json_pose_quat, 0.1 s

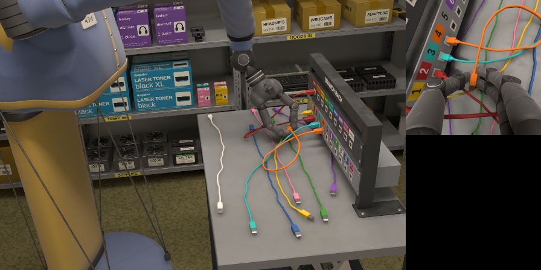R 755 31 50, 58 -19 -79, -74 -52 -42, 7, tips 0 -16 177, 15 14 179, -15 14 179. Base. Camera 882 -1335 802, -26 83 -49, 96 25 -7
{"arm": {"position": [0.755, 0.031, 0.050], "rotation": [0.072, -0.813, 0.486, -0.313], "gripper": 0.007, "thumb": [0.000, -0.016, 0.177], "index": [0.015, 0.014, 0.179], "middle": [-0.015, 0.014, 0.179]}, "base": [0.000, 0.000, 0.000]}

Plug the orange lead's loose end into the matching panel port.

{"arm": {"position": [0.755, 0.031, 0.045], "rotation": [0.072, -0.813, 0.485, -0.314], "gripper": 0.000, "thumb": [0.000, 0.000, 0.170], "index": [0.015, 0.001, 0.174], "middle": [-0.015, 0.000, 0.174]}}
